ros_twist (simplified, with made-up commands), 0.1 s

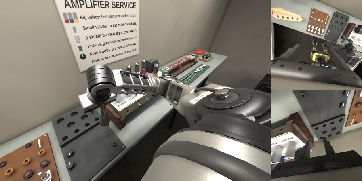R 412 -179 176, 49 -4 -87, 19 98 6, 40. L 373 155 578, 0 0 -100, 0 -100 0, 110. Base. Head -48 38. Camera 98 -64 497, 53 -59 -61, -74 -67 0

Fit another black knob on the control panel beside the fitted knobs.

right_twist: {linear: {x: -0.035, y: 0.211, z: -0.122}, angular: {x: 0.07, y: 0.53, z: -0.01}}
right_gripper: {position: 0.040}
left_twist: {linear: {x: 0.000, y: 0.000, z: 0.000}, angular: {x: 0.00, y: 0.00, z: 0.00}}
left_gripper: {position: 0.110}
cmd_vel: {linear: {x: 0.000, y: 0.000}, angular: {z: 0.00}}
head: {pan: 0.00, tilt: 0.00}
